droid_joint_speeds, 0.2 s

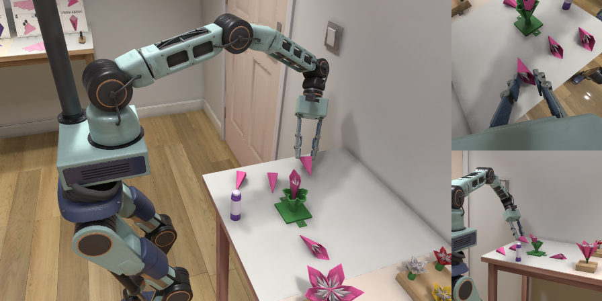R joints -8 71 0 51 -30 85 -49, 602 -65 53, -32 -55 -77, -91 42 8, 35. Torso joints 365. Base. Camera 38 -887 725, 27 78 -57, 95 -32 1

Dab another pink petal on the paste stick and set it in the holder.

[0.20, -0.66, 0.11, 0.99, 0.11, -0.77, 0.16, 0.75, -0.001, 0.000, 0.000, 0.00]
